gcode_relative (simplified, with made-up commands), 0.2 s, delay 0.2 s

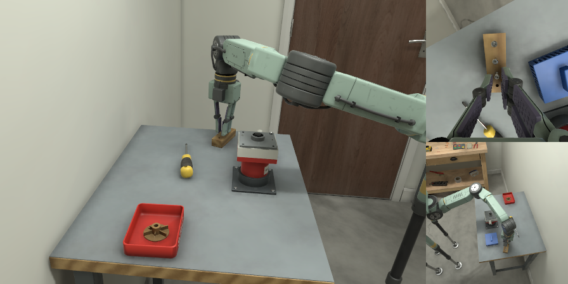R 684 -353 53, 0 1 -100, -82 57 0, 15. Base. Camera 820 630 473, -10 -90 -43, -100 9 4

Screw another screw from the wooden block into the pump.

G91 G1 X0.0 Y0.0 Z0.0 A0.0 B0.0 C0.0 S7.8
